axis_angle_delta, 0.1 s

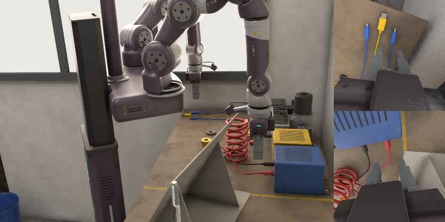R 302 -350 903, 0 0 -100, -50 -87 0, 38. L 352 330 877, -1 -1 -100, 40 92 -1, 28. Base. Camera -233 -1297 1450, 24 91 -35, 96 -28 -7

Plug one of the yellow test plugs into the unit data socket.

right position: 0.0 0.0 0.0; rotation: 0.97 0.22 0.06 0.1
left position: -0.2 0.3 -1.8; rotation: 0.31 -0.60 0.74 0.7
